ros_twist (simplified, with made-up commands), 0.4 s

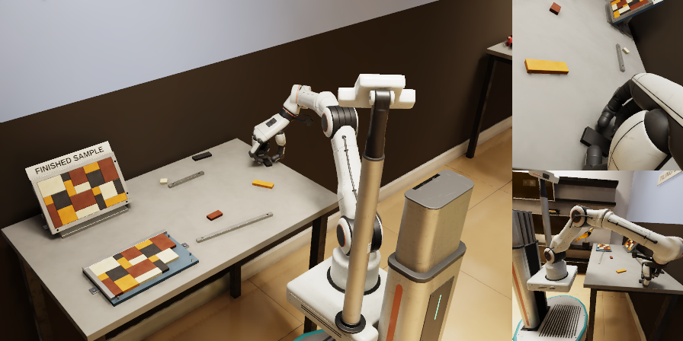R 655 -160 857, 1 5 -100, 32 95 5, 17, tips 24 39 154, 24 94 156, 9 62 105, -14 57 94, -30 55 84. Base. Camera -754 1153 1982, 64 -57 -52, -66 -75 2

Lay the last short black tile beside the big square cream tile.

twist: {linear: {x: -0.001, y: -0.001, z: -0.013}, angular: {x: 0.00, y: 0.00, z: 0.00}}
gripper: {position: 0.009}
thumb: {thumb_x: 0.000, thumb_y: 0.012, thumb_z: -0.001}
index: {index_x: 0.000, index_y: -0.015, index_z: 0.000}
middle: {middle_x: 0.000, middle_y: 0.000, middle_z: 0.000}
ring: {ring_x: 0.000, ring_y: 0.000, ring_z: 0.000}
little: {little_x: 0.000, little_y: 0.000, little_z: 0.000}
cmd_vel: {linear: {x: 0.000, y: 0.000}, angular: {z: 0.000}}
